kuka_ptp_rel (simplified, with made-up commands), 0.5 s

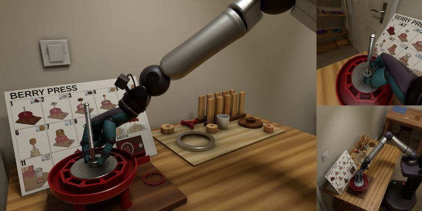R joints 17 61 49 87 -30 11 17, 622 277 131, -16 47 -87, 94 35 1, 13, tips 17 27 124, 16 65 125, 6 45 63, -10 43 56, -22 42 51. Torso joints 694. Base. Camera 187 526 402, 64 -71 -29, -75 -66 -3

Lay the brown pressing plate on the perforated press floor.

PTP_REL {A1 10.61, A2 -3.32, A3 2.89, A4 5.73, A5 1.53, A6 0.05, A7 -1.82}
GRIP(37.0)
SET_thumb({thumb_x -2.2, thumb_y -16.1, thumb_z 0.1})
SET_index({index_x -1.1, index_y 17.0, index_z 0.1})
SET_middle({middle_x 0.0, middle_y -2.3, middle_z 8.9})
SET_ring({ring_x 0.2, ring_y -2.7, ring_z 7.9})
SET_little({little_x -0.2, little_y -1.4, little_z 4.3})
